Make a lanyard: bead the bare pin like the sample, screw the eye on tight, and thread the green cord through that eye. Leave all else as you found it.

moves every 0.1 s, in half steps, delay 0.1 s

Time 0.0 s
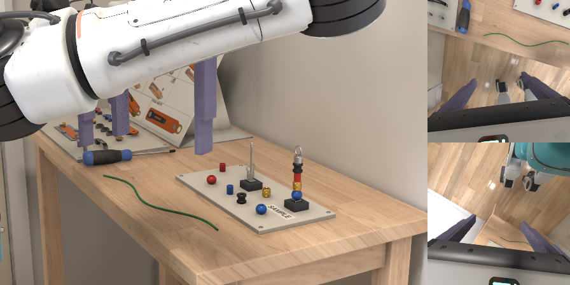C517 R481565469500600500420500560128e524510409 L432584540500600500580500440128e359517559

hold
B505500505
B518500519
B534501534
R502502508 B545502545
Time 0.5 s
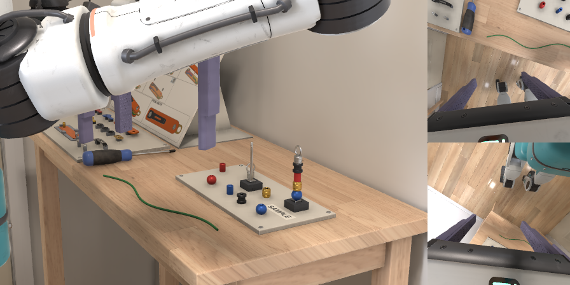C517 R483565476500600500418500557128e526510414 L431584545500600501582500443128e358517560

B547502547
L498500500 B539501540
B525501526
hold
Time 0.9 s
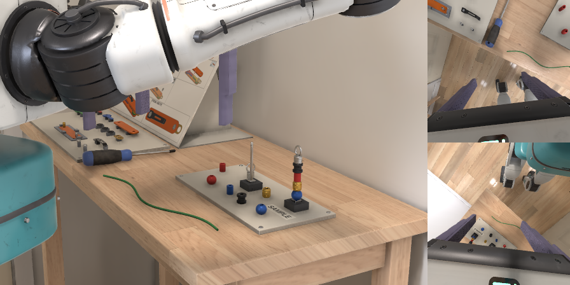C517 R487566504500600499411500545128e539510449 L427584566500600500589500455128e353517571

R500498494
hold
L502500500
hold
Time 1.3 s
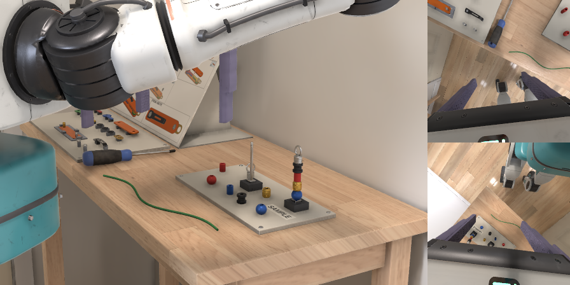C517 R487565504500600500411500545128e540510453 L426584566500600500589500455128e351517572

hold
hold
R510510506500500500460
R524522514500500500460
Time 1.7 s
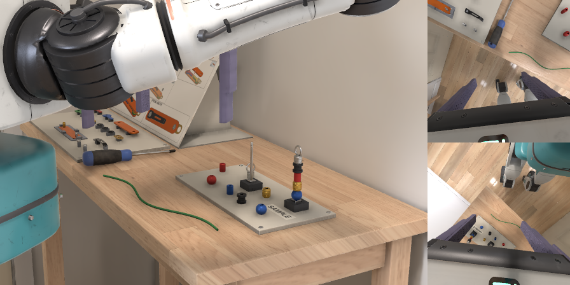C517 R487566505500600500411500545128e540510452 L427584566500600500589500455128e352517572

R536534522500500500460
R544540528500500500460
R546542530500500500460
R540538526500500500460
